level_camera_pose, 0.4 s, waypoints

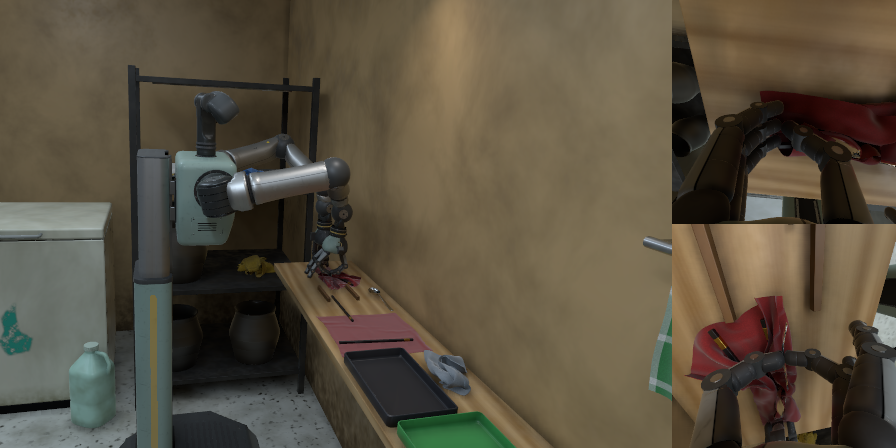R 16 650 1971, -13 99 -4, -95 -14 -27, 0, tips 0 -8 128, 23 79 145, 0 7 130, -23 79 145. L -13 668 2150, 0 100 4, 31 4 -95, 0, tips 0 6 142, 23 -9 147, 0 -10 147, -23 -9 146. Base. Camera 691, 1 23 97, 100 -6 0
R504663743487599496405486473000t500500500i500500500m500500500r500500500 L497667787500600504531504405000t500500500i500500500m500500500r500500500 B500500500

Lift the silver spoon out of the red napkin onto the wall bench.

R504662742t500504497m500491494 L496669788500600503530503405013t500515506i500501499m500501500
